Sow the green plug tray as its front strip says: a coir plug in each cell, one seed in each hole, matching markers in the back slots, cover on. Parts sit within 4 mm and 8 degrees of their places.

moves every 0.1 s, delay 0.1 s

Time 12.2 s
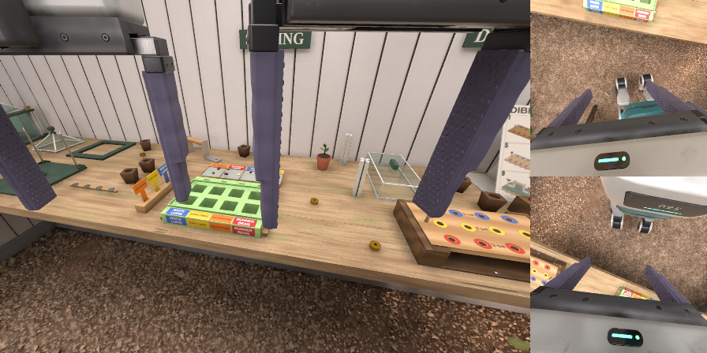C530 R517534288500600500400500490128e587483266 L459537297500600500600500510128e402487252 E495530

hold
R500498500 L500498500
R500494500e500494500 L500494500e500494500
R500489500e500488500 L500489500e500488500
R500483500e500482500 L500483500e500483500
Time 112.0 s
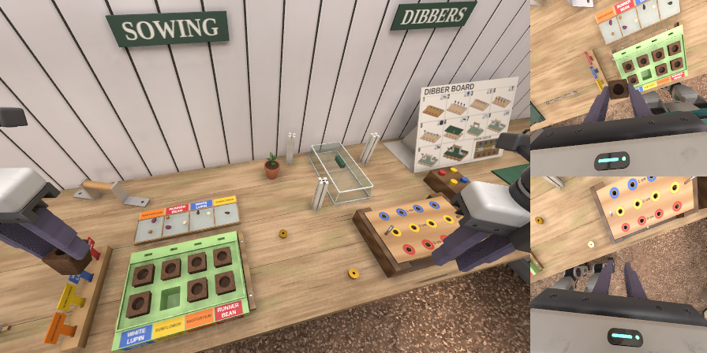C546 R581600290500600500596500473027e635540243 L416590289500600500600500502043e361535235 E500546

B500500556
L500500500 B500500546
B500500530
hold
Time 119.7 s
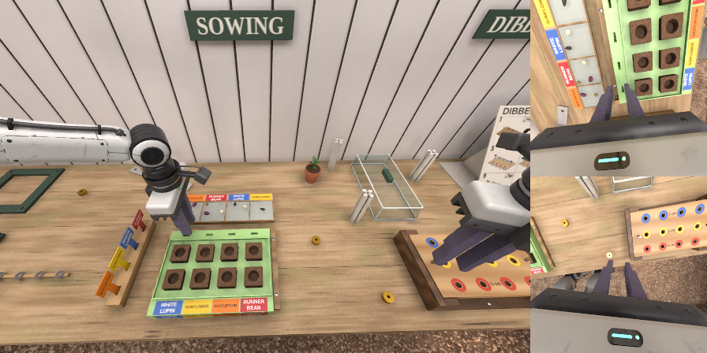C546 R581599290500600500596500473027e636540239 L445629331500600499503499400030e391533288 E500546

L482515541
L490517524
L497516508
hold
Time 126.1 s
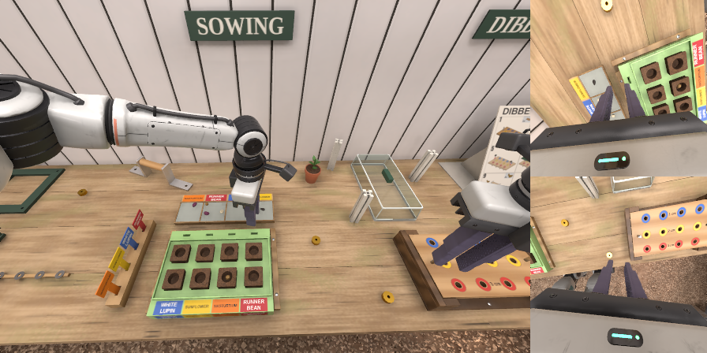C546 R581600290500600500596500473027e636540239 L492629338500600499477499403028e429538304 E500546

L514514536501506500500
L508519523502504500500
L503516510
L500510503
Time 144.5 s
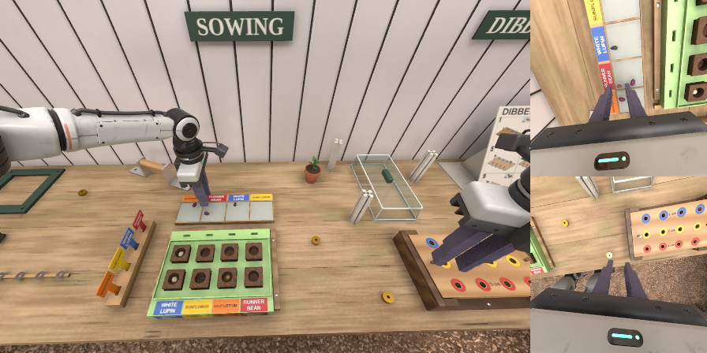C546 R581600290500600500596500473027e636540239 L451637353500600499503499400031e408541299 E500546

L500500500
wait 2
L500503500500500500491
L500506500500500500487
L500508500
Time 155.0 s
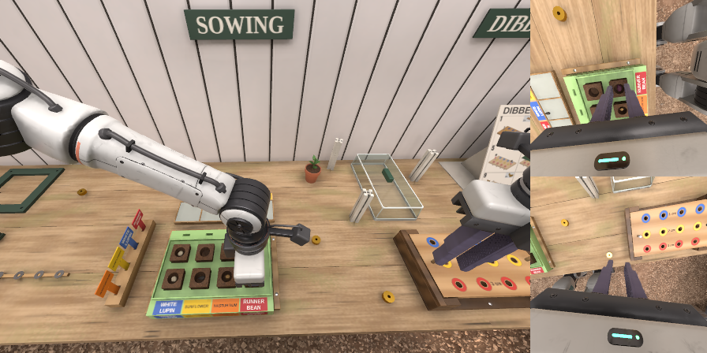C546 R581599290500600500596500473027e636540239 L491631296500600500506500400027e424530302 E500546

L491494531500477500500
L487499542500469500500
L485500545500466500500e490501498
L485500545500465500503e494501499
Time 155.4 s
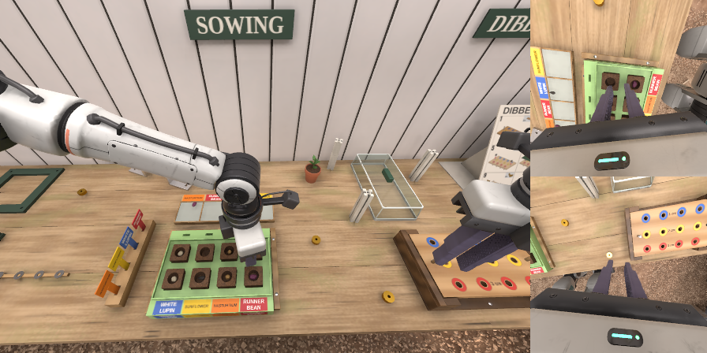C546 R581599290500600500596500473027e636540239 L488628307500600500535500406027e419531301 E500546

L486500546500465500500e495502499
L486501546501465500500
L486500546501465500500
L486499546501466500500
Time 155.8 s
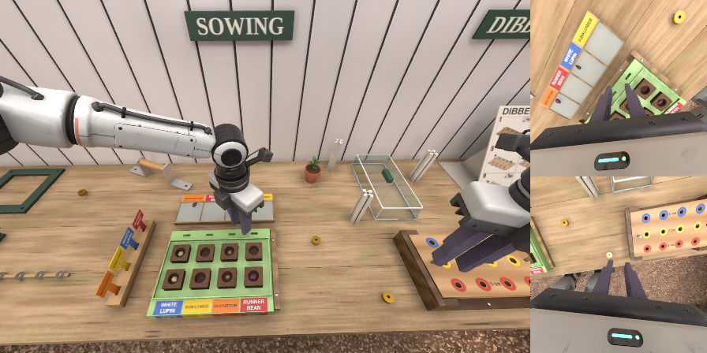C546 R581600290500600500596500473027e636540239 L481629330500600499582500443030e417533301 E500546

L486500546500466500500
L487506541500469500500e513507504
L490514533501475501500e515510504
L493518521501484501500
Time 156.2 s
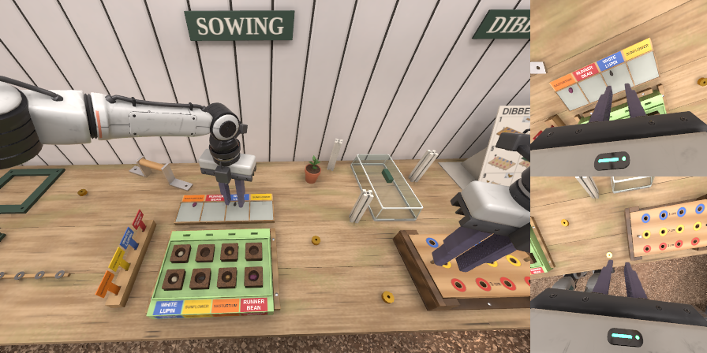C546 R581600290500600500596500473027e636540239 L475631348500600499599500488030e423538303 E500546

L497516509501493500500
L500510503
hold
hold
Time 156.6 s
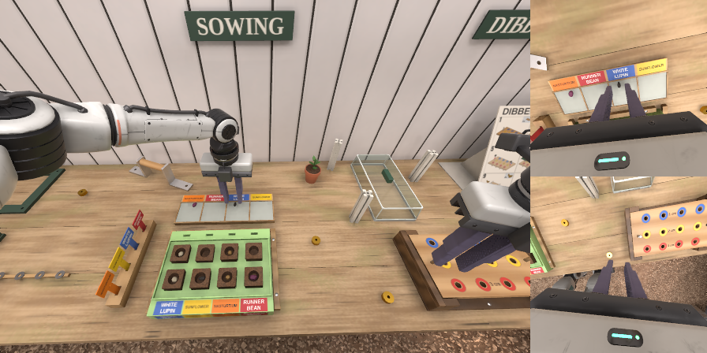C546 R581600290500600500596500473027e636540239 L473636352500600499600500499030e424541303 E500546

hold
hold
hold
L500503499500502500491
L500506499500504500485
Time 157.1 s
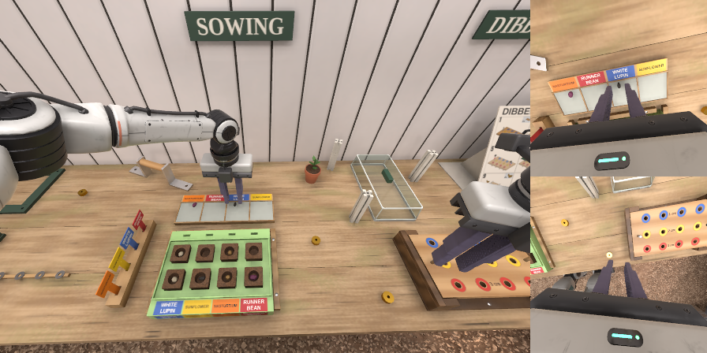C546 R581600290500600500596500473027e636540239 L473637352500600500600500497030e424542303 E500546

L500510499500504500500
L501512500
L501510500500501500500
L500506500
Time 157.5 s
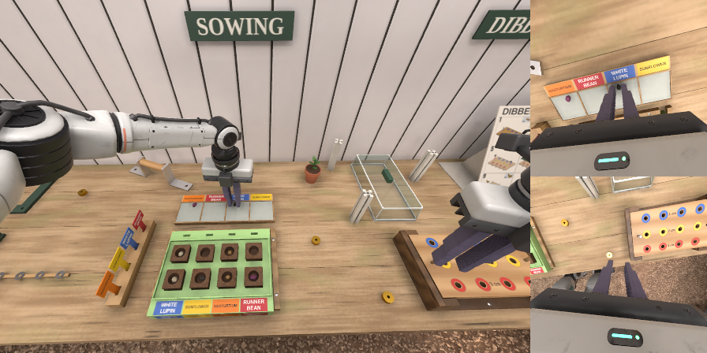C546 R581600290500600500596500473027e636540239 L474642352500600500600500493015e425544303 E500546

L500503500
hold
hold
L500500500500500500493
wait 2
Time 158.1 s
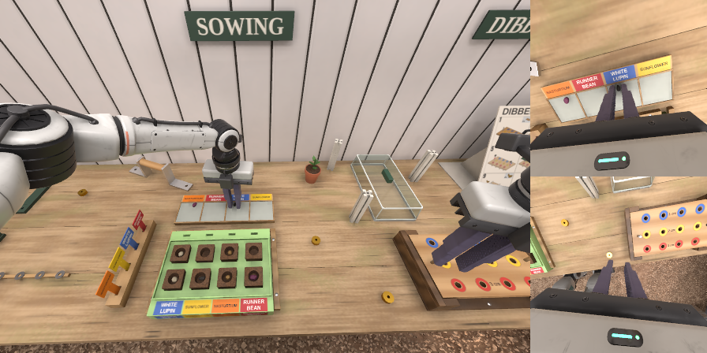C546 R581600290500600500596500473027e636540239 L474642352500600500600500493015e425545303 E500546

hold
hold
hold
L500490500500500500497
L499480498500502500500
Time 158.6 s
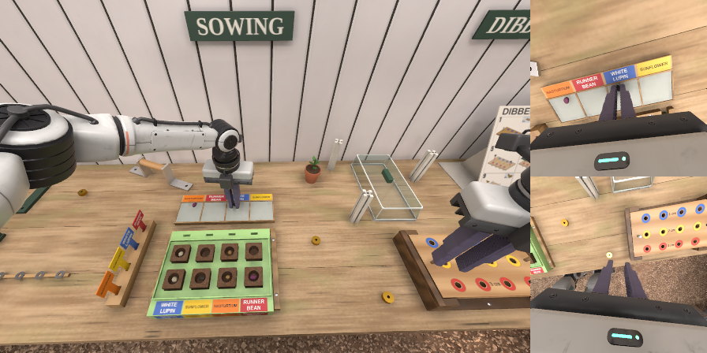C546 R581600290500600500596500473027e636540239 L474642352500600500600500493008e424544303 E500546

L497471490500510500500
L493469480500520500500e478474494
L490478471500528500500e474478492
L487492465500534500500e471488490
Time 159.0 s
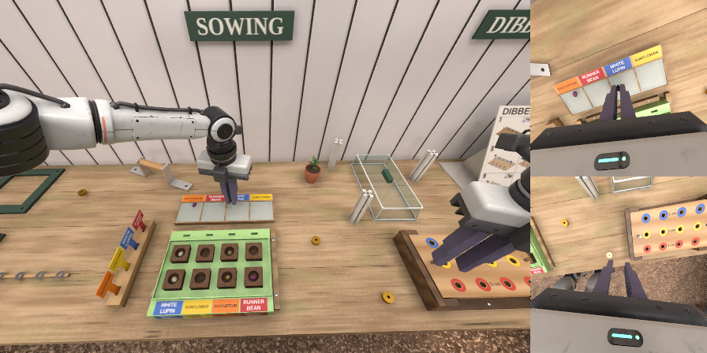C546 R581600290500600500596500473027e636540239 L472630346500600501596500473007e415535301 E500546

L487499464499536500500e474493490
L487501464499536500500e475494489
L487500464499536500500
L487500463499536501500
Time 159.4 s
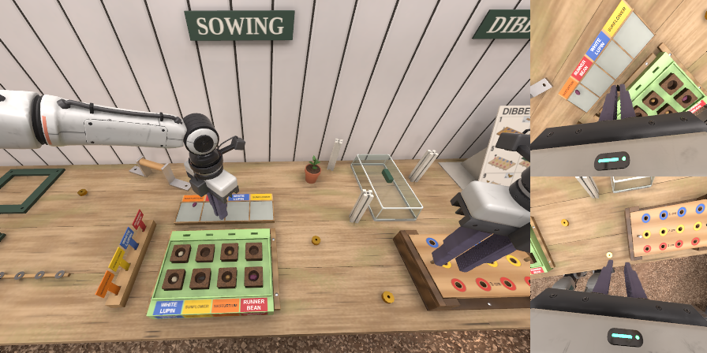C546 R581600290500600500596500473027e636540239 L467629332500600501573500432007e407532297 E500546

L487500463500536501500
L487501464500535500500e481496488
L489505469499531500500e484499490
L491509476499524500500e489502493
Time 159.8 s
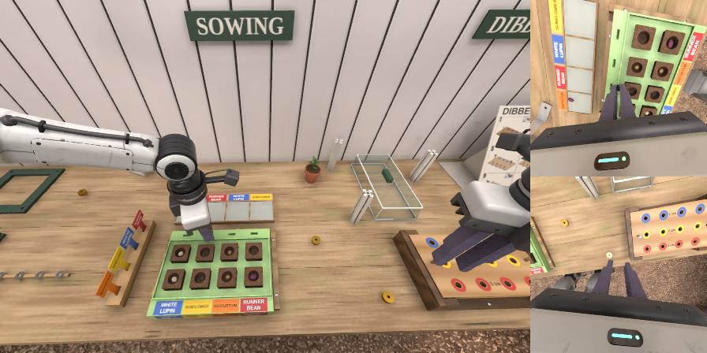C546 R581600290500600500596500473027e636540239 L461629315500600501521501402007e395531291 E500546

L496509486499514500500
L499506495
L500503499
hold
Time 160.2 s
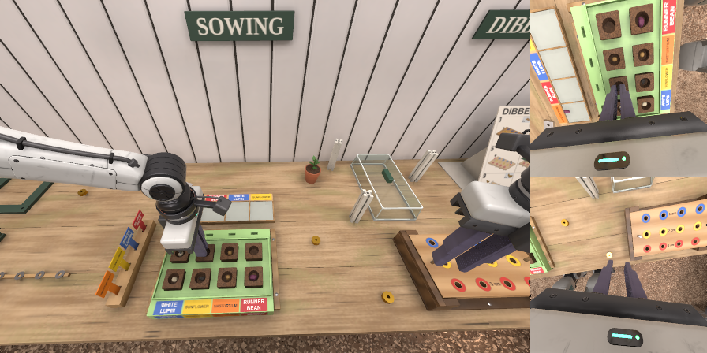C546 R581600290500600500596500473027e636540239 L459632309500600500503500400007e394532290 E500546

hold
hold
hold
L500500500500500500517
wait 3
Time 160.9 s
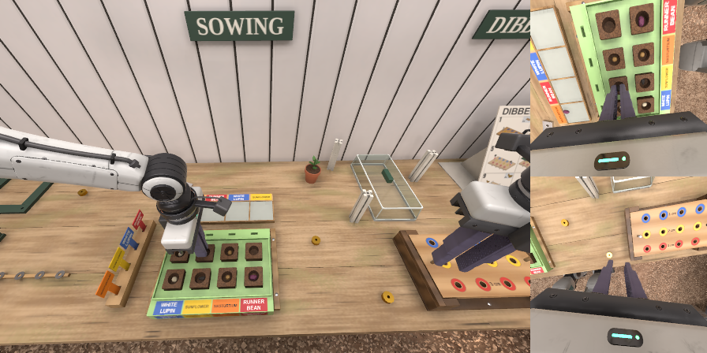C546 R581600290500600500596500473027e636540239 L459633309500600500503500400015e394532290 E500546

hold
hold
L499496503500498500500
L497490508500494500500
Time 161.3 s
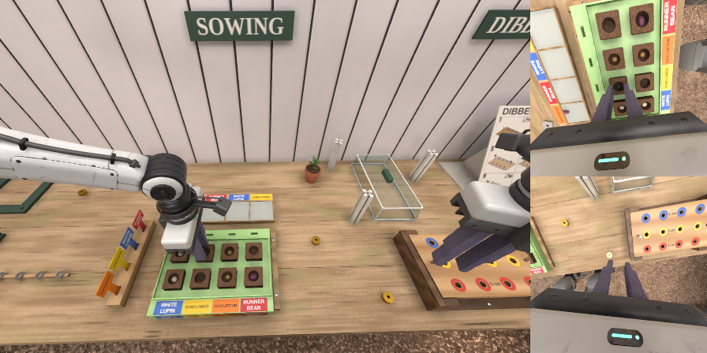C546 R581600290500600500596500473027e636540239 L459632310500600500505500400024e394532290 E500546

L492489520500484500500
L486494536500472500500
L481499546500464500503
L480501549500461500500e505502504
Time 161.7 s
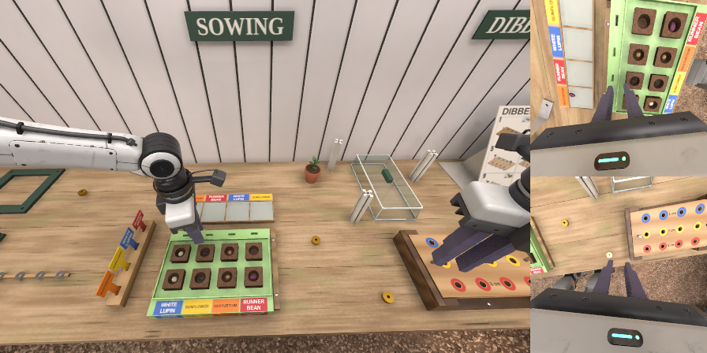C546 R581600290500600500596500473027e636540239 L453629324500600500541500409024e393532289 E500546

L480501549500461500504e510501507
L480499549501462501500
L481504546501464501500
L484512541501468500500
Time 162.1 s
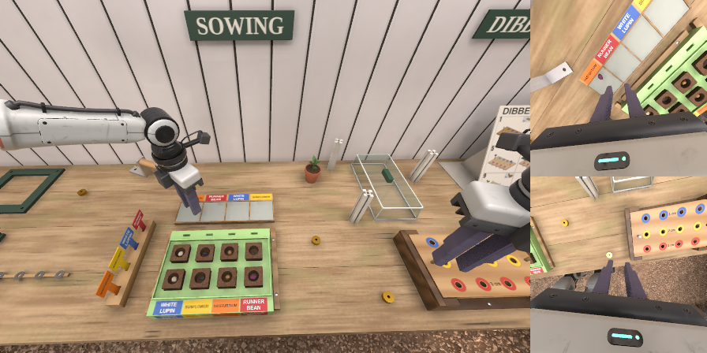C546 R581600290500600500596500473027e636540239 L445629342500600500581500441028e396533292 E500546

L488518528500478500500
L494517513501490500500
L499512503
hold
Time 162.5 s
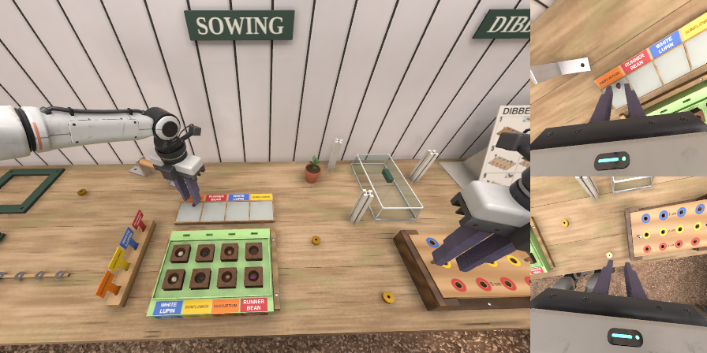C546 R581600290500600500596500473027e636540239 L441636352500600500594500465028e401539295 E500546

hold
hold
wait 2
L500503500500498500493
L500506500499497500490
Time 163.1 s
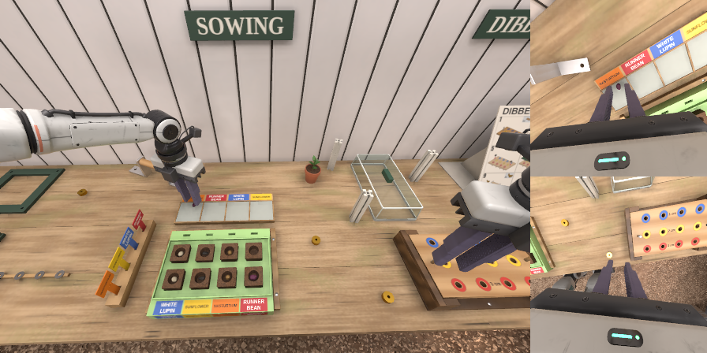C546 R581600290500600500596500473027e636540239 L441636352500600500594500465028e401540295 E500546

L500509500499497500500
L500509501
L500508500
L500506500
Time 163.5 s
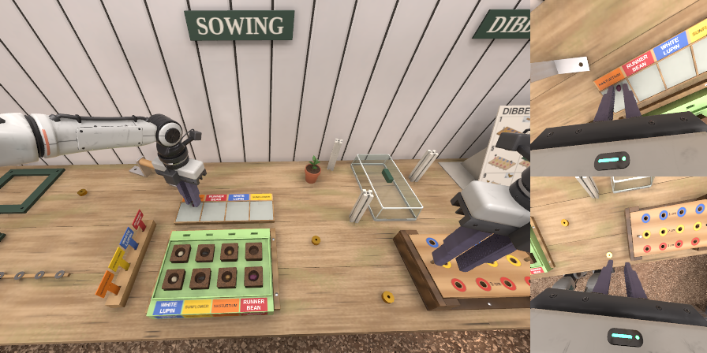C546 R581600290500600500596500473027e636540239 L441640352500600499595500468018e402542296 E500546

hold
hold
L500500500501500500491
hold
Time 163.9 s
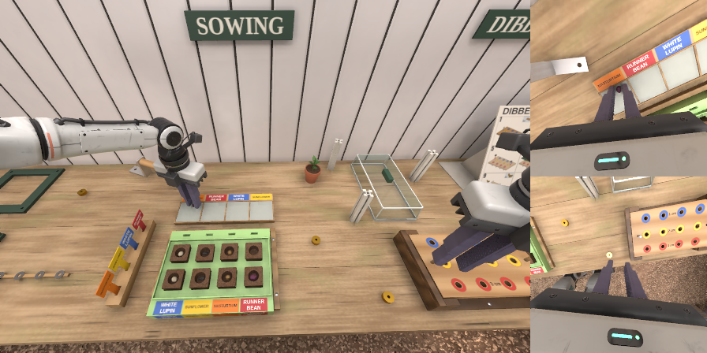C546 R581600290500600500596500473027e636540239 L441641352500600500595500468011e402542296 E500546

hold
hold
L500490500499500500497e501492500
L502480499499501500500e499486499
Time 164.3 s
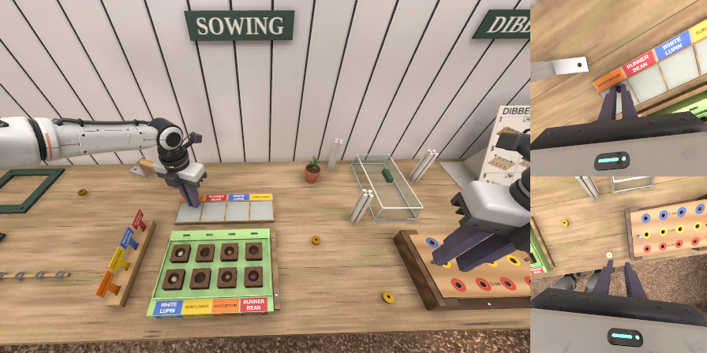C546 R581600290500600500596500473027e636540239 L441641352500600500595500468011e402541296 E500546

L511470491500507500500e496480497
L521468481500515501500
L533478472500523501500
L542493465500529500500
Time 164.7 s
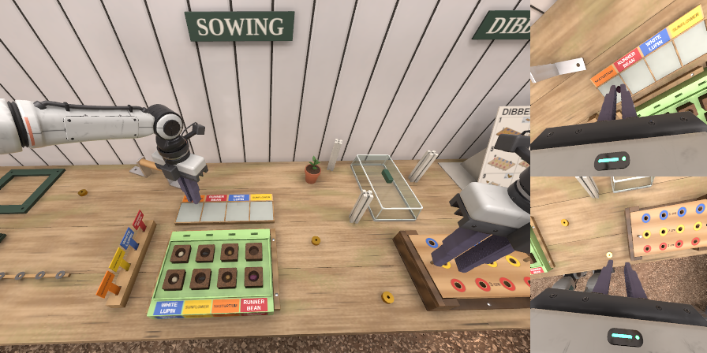C546 R581600290500600500596500473027e636540239 L446630348500600500591500458011e401535295 E500546

L545500462499532500500
L546500462499532500500e516495507
L546500461499532499500e522494509
L546500461499532499500
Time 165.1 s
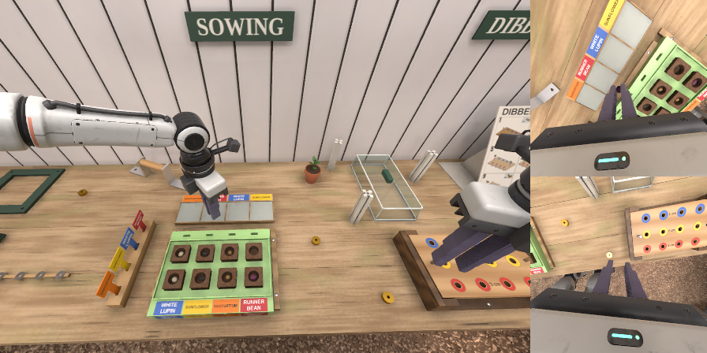C546 R581600290500600500596500473027e636540239 L465628332499600500562501422011e406532297 E500546

L546500462500532500500
L544502463500531500500
L534507471500524499500
L522511481499515499500
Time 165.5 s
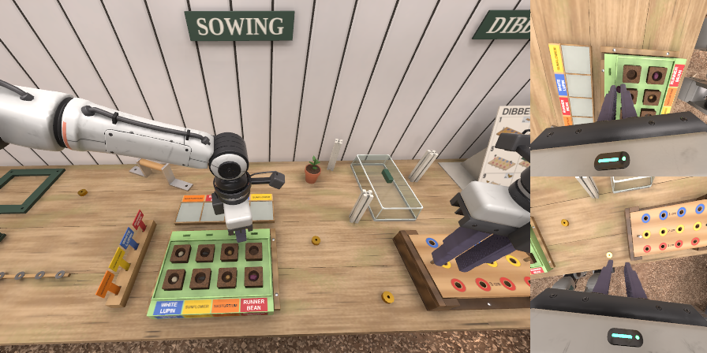C546 R581600290500600500596500473027e636540239 L487629314499600501514501401011e420532302 E500546

L511510491499508500500
L504507497
L500504500
L499501501500499499500
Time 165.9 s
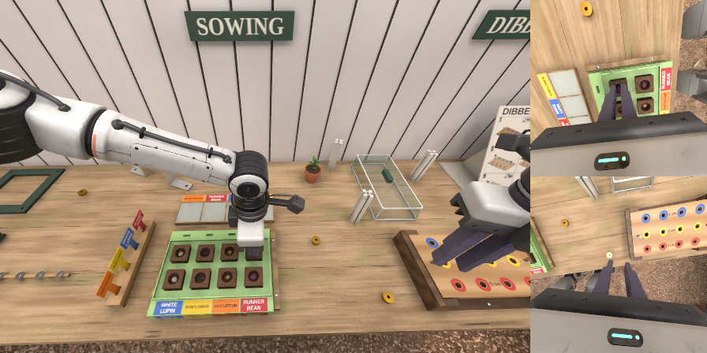C546 R581600290500600500596500473027e636540239 L491632310499600500503500400011e423534303 E500546

hold
L500500500
hold
hold
L500500500500500500516
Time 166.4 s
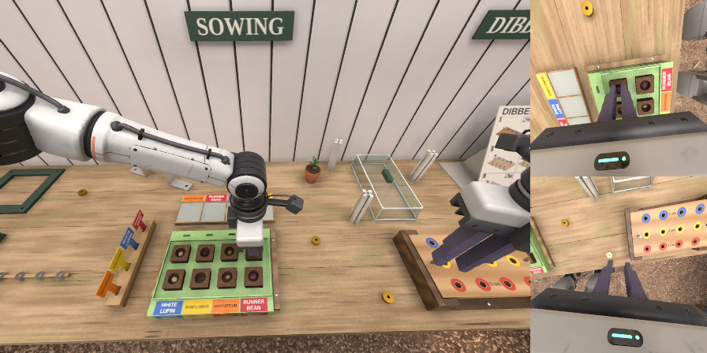C546 R581600290500600500596500473027e636540239 L491633311500600500504500400011e423535303 E500546

hold
hold
hold
hold
hold
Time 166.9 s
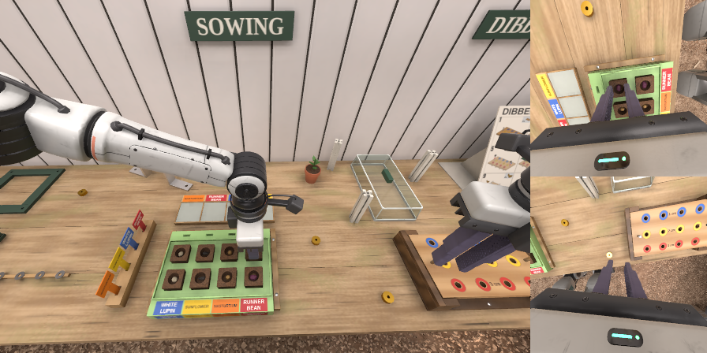C546 R581600290500600500596500473027e636540239 L491633311500600500504500400027e423535303 E500546

L500494500e500492499
L500484500
L492473501500496500500
L478465505500488500500
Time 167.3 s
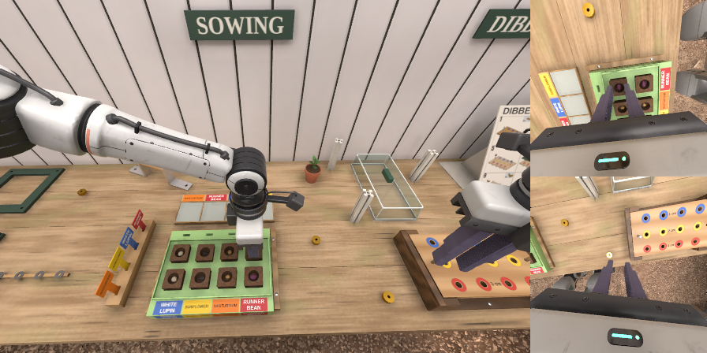C546 R581599290500600500596500473027e636540239 L491627311500600500504500400027e421529301 E500546

L462471510500479500500
L448487512500471500500e455489481
L440499514499466501500e453495478
L438502514499464501500e454500475
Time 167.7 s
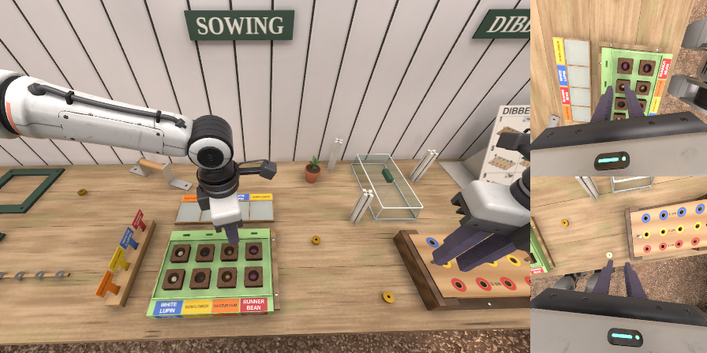C546 R581600290500600500596500473027e636540239 L472618315500600500539500408027e402525293 E500546

L438502514500464500500e457502472
L438502514500465500500e460503470
L438502515500466501500e466504471
L438502515500465501500e471505472
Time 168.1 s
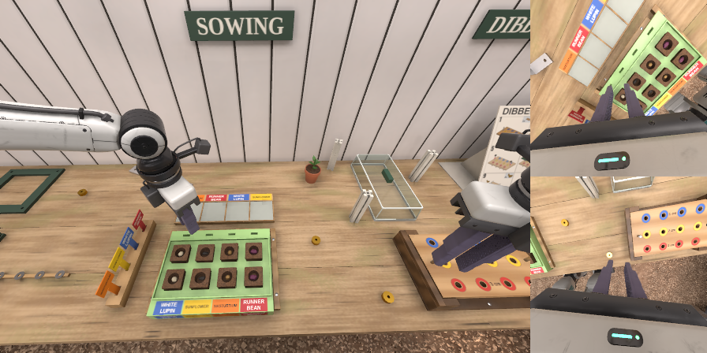C546 R581600290500600500596500473027e636540239 L449619320501600500577499436027e388526284 E500546

L438502515500465501500e475505473
L439501515500466501500
L448501512500471501500
L462501508500479501500
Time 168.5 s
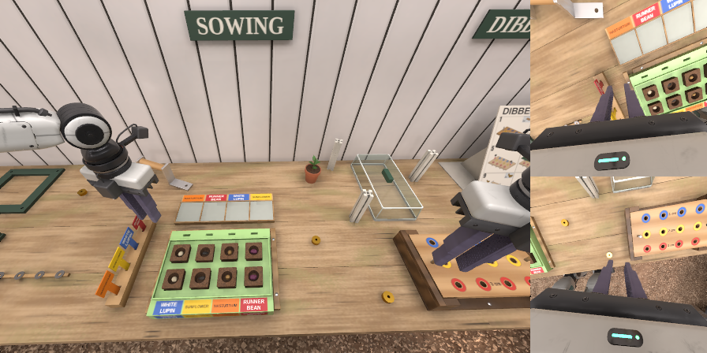C546 R581599290500600500596500473027e636540239 L419620328501600500599499490027e375529269 E500546

L478501505500487501500
L492500502
hold
hold
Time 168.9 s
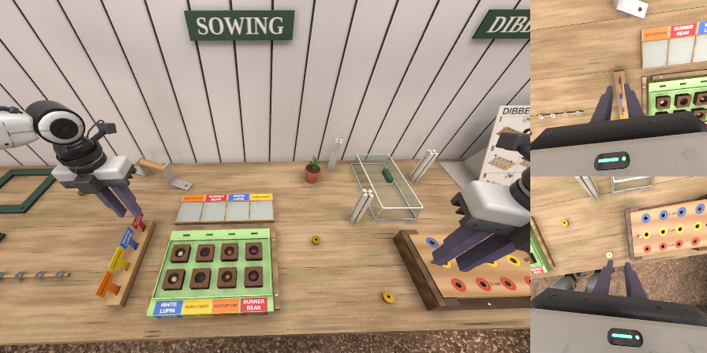C546 R581599290500600500596500473027e636540239 L410620329500600500600500506027e373530268 E500546

hold
hold
hold
L501504500500501500496
L501508499500502500493
